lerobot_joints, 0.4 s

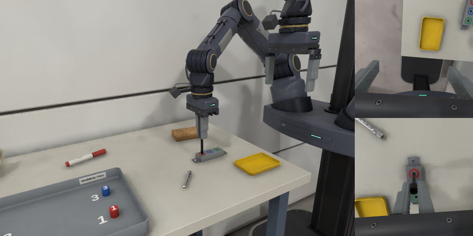R joints -15 54 4 70 -25 64 30, 570 -60 90, 0 0 -100, 0 -100 0, 11. L joints -22 19 2 93 -19 77 30, 429 123 261, 0 0 -100, 0 -100 0, 110. Torso joints 540. Camera 954 542 382, -42 -85 -32, -89 46 -4
{"right_j1.pos": -15.0, "right_j2.pos": 54.2, "right_j3.pos": 4.2, "right_j4.pos": 70.5, "right_j5.pos": -25.2, "right_j6.pos": 63.9, "right_j7.pos": 30.5, "right_grip.pos": 10, "left_j1.pos": -21.9, "left_j2.pos": 18.9, "left_j3.pos": 1.9, "left_j4.pos": 93.2, "left_j5.pos": -19.4, "left_j6.pos": 77.0, "left_j7.pos": 29.6, "left_grip.pos": 100, "t1.pos": 539.6}

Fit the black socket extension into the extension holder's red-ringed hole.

{"right_j1.pos": -14.8, "right_j2.pos": 54.9, "right_j3.pos": 4.0, "right_j4.pos": 70.8, "right_j5.pos": -25.3, "right_j6.pos": 62.8, "right_j7.pos": 30.6, "right_grip.pos": 0, "left_j1.pos": -21.8, "left_j2.pos": 19.0, "left_j3.pos": 1.9, "left_j4.pos": 93.1, "left_j5.pos": -19.4, "left_j6.pos": 77.0, "left_j7.pos": 29.6, "left_grip.pos": 100, "t1.pos": 539.6}
